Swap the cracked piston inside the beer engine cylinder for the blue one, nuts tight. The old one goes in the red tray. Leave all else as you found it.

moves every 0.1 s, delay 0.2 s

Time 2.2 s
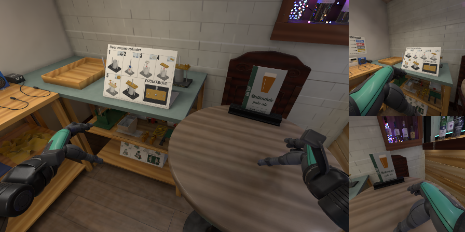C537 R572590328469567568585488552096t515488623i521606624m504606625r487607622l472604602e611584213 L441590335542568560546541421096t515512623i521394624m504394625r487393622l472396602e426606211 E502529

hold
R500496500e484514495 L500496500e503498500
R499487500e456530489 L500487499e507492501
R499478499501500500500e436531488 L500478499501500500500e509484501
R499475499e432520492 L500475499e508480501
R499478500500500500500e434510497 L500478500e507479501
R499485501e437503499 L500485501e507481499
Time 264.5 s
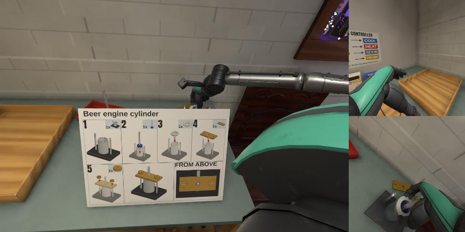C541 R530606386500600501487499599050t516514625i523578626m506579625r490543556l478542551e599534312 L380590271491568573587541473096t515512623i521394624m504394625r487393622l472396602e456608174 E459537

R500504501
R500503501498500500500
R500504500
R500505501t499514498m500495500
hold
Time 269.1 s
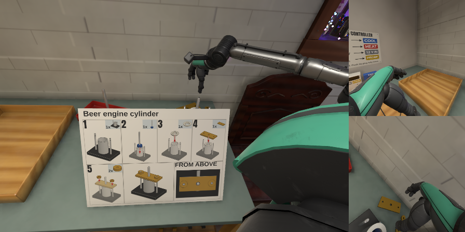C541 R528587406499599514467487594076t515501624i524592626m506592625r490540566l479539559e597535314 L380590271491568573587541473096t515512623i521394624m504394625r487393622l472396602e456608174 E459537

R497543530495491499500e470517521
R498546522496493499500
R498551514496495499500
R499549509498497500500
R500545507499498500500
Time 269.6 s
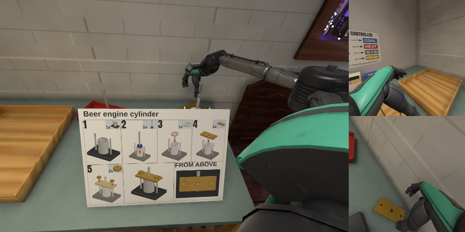C541 R527610422499600503451497587076t515501624i524592626m506592625r490540566l479539559e579547327 L380590271491568573587541473096t515512623i521394624m504394625r487393622l472396602e456608174 E459537

R501535504
R500525501
R500513500500500500500
hold
hold
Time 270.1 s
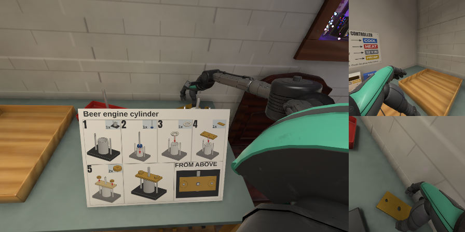C541 R526626424499600502449498586076t515501624i524592626m506592625r490540566l479539559e572554329 L380590271491568573587541473096t515512623i521394624m504394625r487393622l472396602e456608174 E459537

hold
hold
R501509500
R501518500
R501521500
R501517501
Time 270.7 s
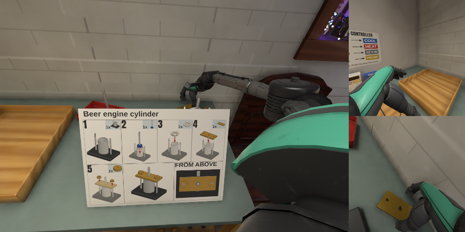C541 R527629424499600502449498586076t515501624i524592626m506592625r490540566l479539559e570556329 L380590271491568573587541473096t515512623i521394624m504394625r487393622l472396602e456608174 E459537

R500510500
hold
hold
hold
R500500500
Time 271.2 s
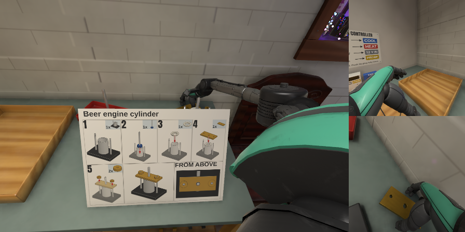C541 R527635424499600502449498586076t515501624i524592626m506592625r490540566l479539559e568558329 L380590271491568573587541473096t515512623i521394624m504394625r487393622l472396602e456608174 E459537

R500502500
R500504500
R500505500
R500506499
R500500500m500501500
hold
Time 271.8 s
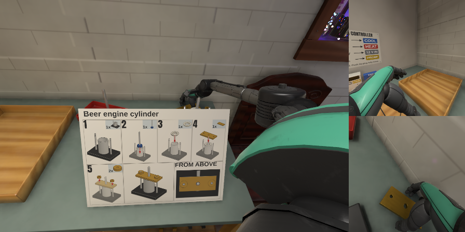C541 R527633428499600502450497587076t515501624i524592626m506591625r490540566l479539559e567557333 L380588275491568573587541473096t515512623i521394624m504394625r487393622l472396602e456606178 E459537

Rm501501500
hold
hold
hold
Rt500505500i500496500m500494500
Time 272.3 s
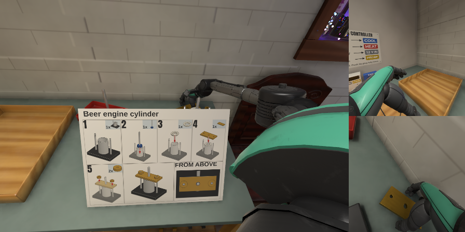C541 R527635424499600502449498586076t515501624i524592626m507592625r490540566l479539559e568559330 L380590271491568573587541473096t515512623i521394624m504394625r487393622l472396602e456608174 E459537

Rt500511500i500490500m500488500
R500501499t500512500i500489500
Rt500512500i500489500m500488500
Rt500511500i500490500m500499500
Rt500503500i500499500m500498500
Rt501514498i499495499m499494498r500501498l500500498
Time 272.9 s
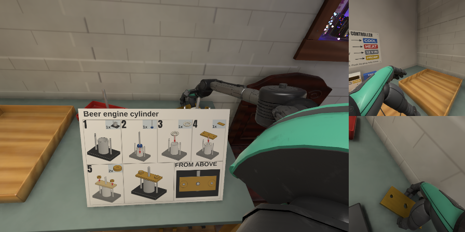C541 R527633428499600502450498586056t515511624i524581626m507581625r490540566l479539559e567557333 L380588276491568573587541473096t515512623i521394624m504394625r487393622l472396602e456606178 E459537

Rt502525496i499490498m499488497r500500497
Rt502528495i499487498m499487497l501500497
Rt502530494i499484497m500484496r500500497
Ri499484498m500484496r500500497l501501497
hold
Rr500500497l500500498
R500497500l500500498
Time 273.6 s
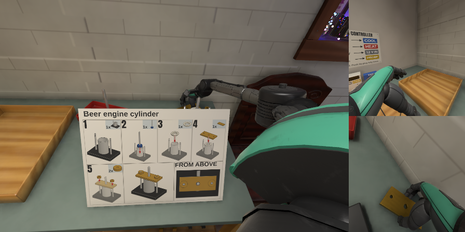C541 R527633428499600501450498586052t515512624i524580625m506580625r490540561l479540555e567557333 L380588276491568573587541473096t515512623i521394624m504394625r487393622l472396602e456606178 E459537

R500491500
R500479501r500501498l500501498
R500463501
R501449499
R500443498r499501498l500501499
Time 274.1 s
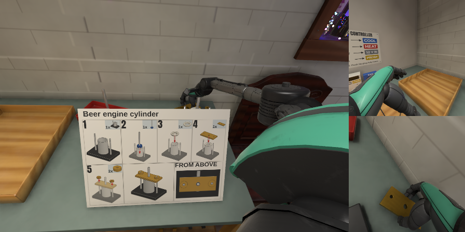C541 R527632424499600501449498586052t515512624i524579625m507580625r491540559l479540553e569557329 L380590271491568573587541473096t515512623i521394624m504394625r487393622l472396602e456608173 E459537

R500443498500501500500
R500444497500502500500
R501445491500504500500
R502448481500508500500m499485497r500502499
R503455470500512500500
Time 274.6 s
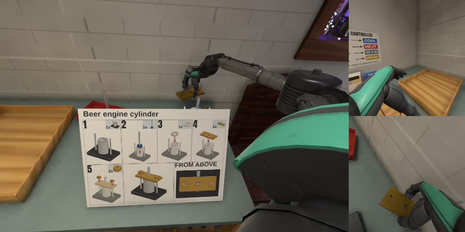C541 R527603423499600502451498587052t515512624i524579625m507579625r490542556l478541551e580546327 L380590271491568573587541473096t515512623i521394624m504394625r487393622l472396602e456608174 E459537

R503463462500515500500
R504473457500517500500
R504483455500518500500
R504491455500518500500
R504495456499517500500
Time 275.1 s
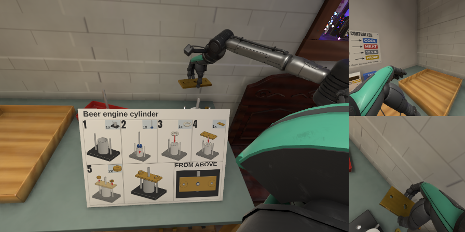C541 R528586408499600503471497596052t515512624i524579625m506579626r490543556l478541551e592538319 L380590271491568573587541473096t515512623i521394624m504394625r487393622l472396602e456608174 E459537

R504501463499514500500
R503508475499510500500
R501510487499505500500
R500505495
hold
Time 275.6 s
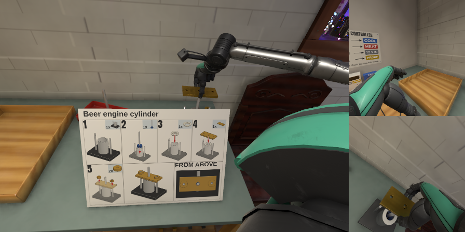C541 R530586388500600504497496600052t515512624i524579625m506579626r490543556l478541551e600533310 L380590271491568573587541473096t515512623i521394624m504394625r487393622l472396602e456608174 E459537

R500498499
hold
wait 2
R500498499
R500500499
R500501498
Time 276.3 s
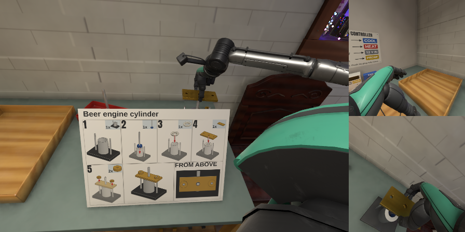C541 R530588387500600503499497600052t515512624i524579625m506579626r490543556l478541551e600532310 L380590271491568573587541473096t515512623i521394624m504394625r487393622l472396602e456608174 E459537

R500502498
R500502499
R500502499
R500502499
R500502499
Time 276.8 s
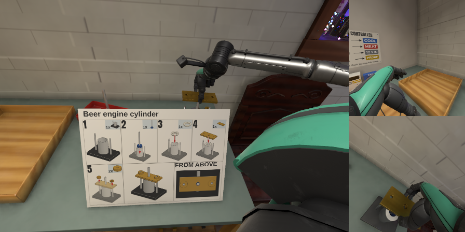C541 R531589387500600503499497600052t515512624i524579625m506579626r490543556l478541551e600532310 L380590271491568573587541473096t515512623i521394624m504394625r487393622l472396602e456608174 E459537

hold
hold
hold
hold
hold
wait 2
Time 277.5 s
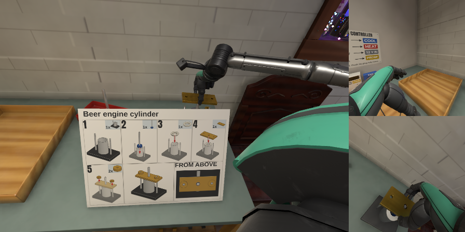C541 R531591387500600503499497600052t515512624i524579625m506579626r490543556l478541551e600533310 L380590271491568573587541473096t515512623i521394624m504394625r487393622l472396602e456608174 E459537

R500506499
R500514498
R500518498
R500515499
R500508500
R500502499
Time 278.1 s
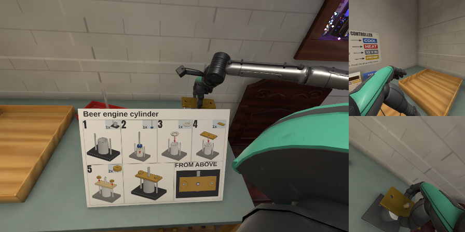C541 R531598386500600502499498600052t515512624i524579625m506579626r490543556l478541551e599533311 L380590271491568573587541473096t515512623i521394624m504394625r487393622l472396602e456608174 E459537

hold
hold
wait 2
R499499500
R499502500
R500503500
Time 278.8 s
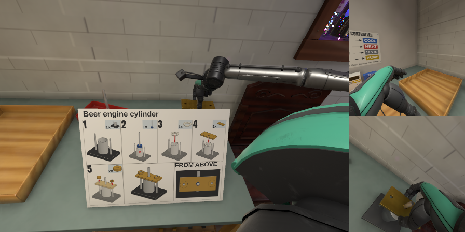C541 R531600387500600503499497600052t515512624i524579625m506579626r490543556l478541551e599533311 L380590271491568573587541473096t515512623i521394624m504394625r487393622l472396602e456608174 E459537

R500503499
R500502499
R499502499
R500502499m500484496
R500502499
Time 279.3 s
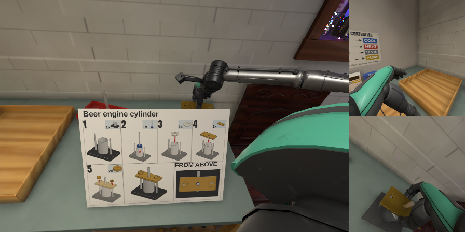C541 R531602387500600503499497600052t515512624i524579625m506579626r490543556l478541551e599534312 L380590271491568573587541473096t515512623i521394624m504394625r487393622l472396602e456608174 E459537

R500502499
R500503499
R500503499
R500503499
R500505499
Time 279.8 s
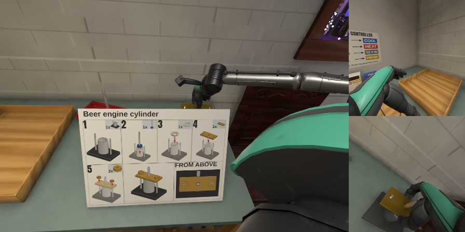C541 R530605387500600503499497600052t515512624i524579625m507579626r490543556l478541551e598535312 L380590271491568573587541473096t515512623i521394624m504394625r487393622l472396602e456608174 E459537

R500498500
hold
hold
hold
hold
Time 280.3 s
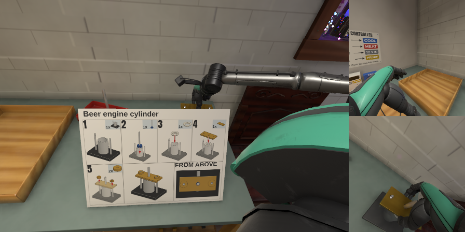C541 R530604387500600503499497600052t515512624i524579626m507579626r490543556l478541551e598535312 L380590271491568573587541473096t515512623i521394624m504394625r487393622l472396602e456608174 E459537

hold
R500499499
R500500499
R500503499
R500505499
R501507499
R500498500
hold
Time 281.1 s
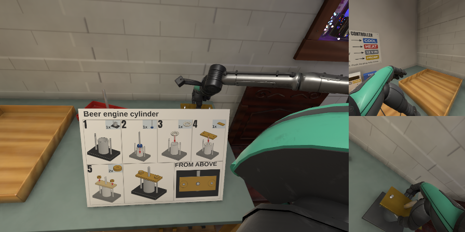C541 R530603391500600503499497600052t515512624i524579625m507579626r490543556l478541551e598533316 L380588276491568573587541473096t515512623i521394624m504394625r487393622l472396602e456606178 E459537

hold
hold
hold
hold
R500499499
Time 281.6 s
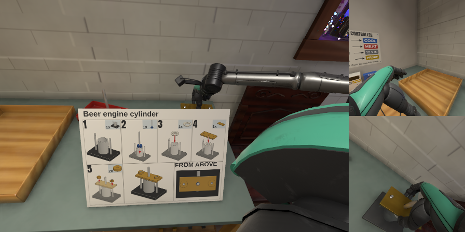C541 R530605387500600503499497600052t515512624i524579626m507579626r490543556l478541551e598535312 L380590271491568573587541473096t515512623i521394624m504394625r487393622l472396602e456608174 E459537

hold
R500498499
R500497500
R499497500
hold
R500498499
hold
R500499499
hold
R499498500
R501497500
R500497499
R500498499
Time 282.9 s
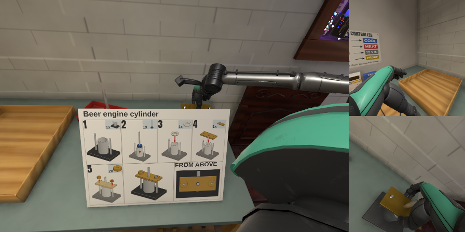C541 R530604387500600503499497600052t515512624i524579626m507579626r490543556l478541551e598535312 L380590271491568573587541473096t515512623i521394624m504394625r487393622l472396602e456608174 E459537

hold
R500498499
R500499499
Rt501531494m500484495
R499499499
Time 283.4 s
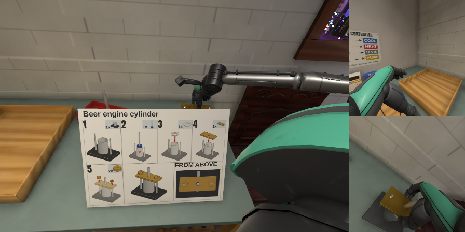C541 R530605387500600503499497600052t515512624i524579626m507579626r490543556l478541551e598534312 L380590271491568573587541473096t515512623i521394624m504394625r487393622l472396602e456608174 E459537

hold
R500499499
hold
R500500500500501500500
R499500500500501501500
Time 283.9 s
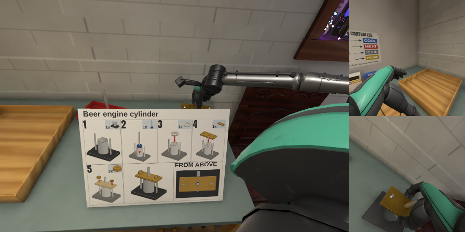C541 R530606387500600503499497600052t515512625i524579626m507579626r490543556l478541551e598535312 L380590271491568573587541473096t515512623i521394624m504394625r487393622l472396602e456608174 E459537

R499500499500501501500
R500498499
R500498499
hold
R500499500
